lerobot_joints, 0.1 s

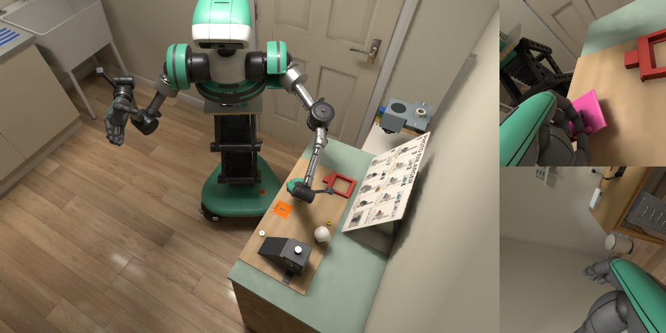R joints 29 35 25 137 47 -82 125, 473 -303 1317, 74 65 16, 64 -63 -43, 96, tips 15 -12 123, 21 106 124, 4 106 125, -13 107 122, -28 104 102. L joints 79 36 -84 56 97 -114 -153, 486 294 888, 0 0 -100, 100 9 0, 0, tips 17 -39 106, 19 -57 107, 6 -44 67, -10 -40 59, -21 -40 54. Torso joints 287. Base. Camera 1185 150 2064, -59 -5 -81, -2 100 -4
{"right_j1.pos": 29.5, "right_j2.pos": 34.6, "right_j3.pos": 24.5, "right_j4.pos": 137.0, "right_j5.pos": 46.8, "right_j6.pos": -81.8, "right_j7.pos": 124.8, "right_grip.pos": 100, "right_thumb_x.pos": 14.9, "right_thumb_y.pos": -12.0, "right_thumb_z.pos": 123.1, "right_index_x.pos": 21.1, "right_index_y.pos": 105.6, "right_index_z.pos": 124.2, "right_middle_x.pos": 3.9, "right_middle_y.pos": 106.3, "right_middle_z.pos": 125.3, "right_ring_x.pos": -12.5, "right_ring_y.pos": 106.7, "right_ring_z.pos": 121.6, "right_little_x.pos": -28.2, "right_little_y.pos": 104.4, "right_little_z.pos": 102.2, "left_j1.pos": 78.9, "left_j2.pos": 36.3, "left_j3.pos": -83.7, "left_j4.pos": 56.2, "left_j5.pos": 97.2, "left_j6.pos": -113.8, "left_j7.pos": -152.6, "left_grip.pos": 0, "left_thumb_x.pos": 17.1, "left_thumb_y.pos": -39.3, "left_thumb_z.pos": 106.1, "left_index_x.pos": 18.8, "left_index_y.pos": -56.9, "left_index_z.pos": 107.3, "left_middle_x.pos": 6.1, "left_middle_y.pos": -44.1, "left_middle_z.pos": 67.0, "left_ring_x.pos": -9.7, "left_ring_y.pos": -39.7, "left_ring_z.pos": 59.2, "left_little_x.pos": -21.2, "left_little_y.pos": -39.6, "left_little_z.pos": 53.8, "t1.pos": 286.9, "forward.pos": 0.0, "left.pos": 0.0, "turn_left.pos": 0.0}

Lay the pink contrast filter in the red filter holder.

{"right_j1.pos": 29.7, "right_j2.pos": 34.7, "right_j3.pos": 24.4, "right_j4.pos": 136.9, "right_j5.pos": 46.9, "right_j6.pos": -82.0, "right_j7.pos": 124.9, "right_grip.pos": 100, "right_thumb_x.pos": 14.9, "right_thumb_y.pos": -12.0, "right_thumb_z.pos": 123.1, "right_index_x.pos": 21.1, "right_index_y.pos": 105.6, "right_index_z.pos": 124.3, "right_middle_x.pos": 3.9, "right_middle_y.pos": 106.3, "right_middle_z.pos": 125.3, "right_ring_x.pos": -12.6, "right_ring_y.pos": 106.7, "right_ring_z.pos": 121.6, "right_little_x.pos": -28.2, "right_little_y.pos": 104.3, "right_little_z.pos": 102.2, "left_j1.pos": 81.7, "left_j2.pos": 37.0, "left_j3.pos": -87.0, "left_j4.pos": 57.2, "left_j5.pos": 100.2, "left_j6.pos": -113.5, "left_j7.pos": -152.1, "left_grip.pos": 0, "left_thumb_x.pos": 18.1, "left_thumb_y.pos": -42.5, "left_thumb_z.pos": 103.9, "left_index_x.pos": 19.8, "left_index_y.pos": -52.9, "left_index_z.pos": 105.3, "left_middle_x.pos": 6.1, "left_middle_y.pos": -44.1, "left_middle_z.pos": 64.3, "left_ring_x.pos": -9.8, "left_ring_y.pos": -40.4, "left_ring_z.pos": 58.0, "left_little_x.pos": -20.8, "left_little_y.pos": -40.0, "left_little_z.pos": 52.5, "t1.pos": 285.9, "forward.pos": -0.1, "left.pos": -0.1, "turn_left.pos": 0.0}
